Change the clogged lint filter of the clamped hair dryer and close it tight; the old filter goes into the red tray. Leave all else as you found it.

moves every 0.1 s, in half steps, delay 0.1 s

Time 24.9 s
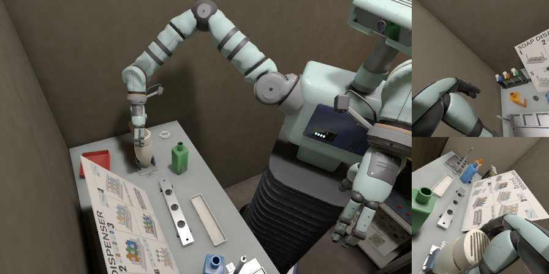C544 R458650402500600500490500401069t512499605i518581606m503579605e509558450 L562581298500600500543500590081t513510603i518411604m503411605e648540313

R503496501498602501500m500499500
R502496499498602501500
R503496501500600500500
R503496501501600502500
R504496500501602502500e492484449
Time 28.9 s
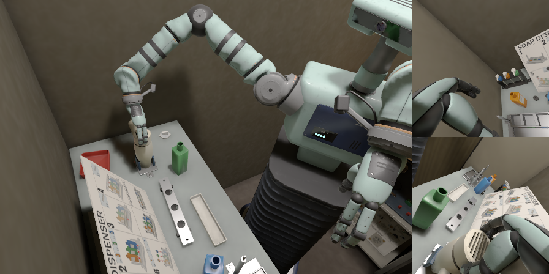C544 R458650402500600500545500410052t513507605i518572605m502571605e501567447 L562581298500600500543500590081t513510603i518411604m503411605e648540313

R503488503500476500500
R503492501500486500500
R503494501500494500500
hold
hold
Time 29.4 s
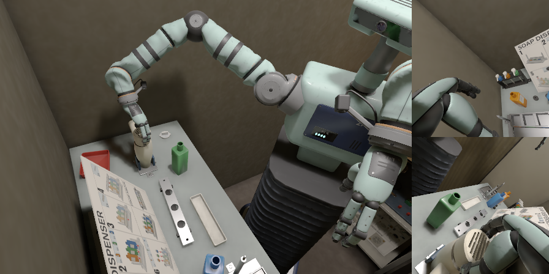C544 R458648403500600500559500419052t513507605i518572605m503571605e499569446 L562581298500600500543500590081t513510603i518411604m503411605e648540313

hold
R504496500
R504486500
R503466501
R491454489500510500500
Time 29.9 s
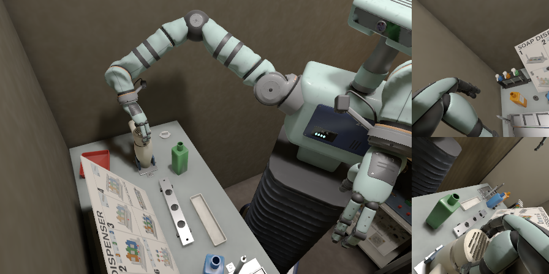C544 R458645402500600500559500419052t513507605i518572605m503571605e500567446 L562581298500600500543500590081t513510603i518411604m503411605e648540313

R469452466500530500500
R451464446500548500500t502531493i498477496m502487497
R440484433498556501500
R434494427499562503500
R434496427499564503500
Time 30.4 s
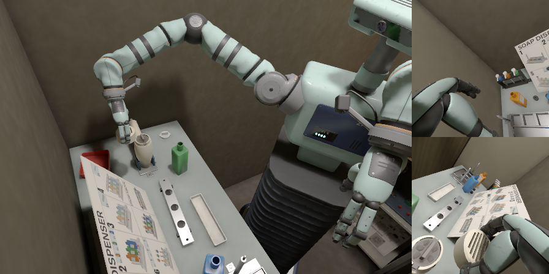C544 R444638388500600501520501402052t512506604i517571605m504571605e497572444 L562581298500600500543500590081t513510603i518411604m503411605e648541313

R435500426497564503500
R435508426499562503500
R443530434499556503500i499479497m501489498
R457560449498544505500e476552463
R474584468498528505500e483546468
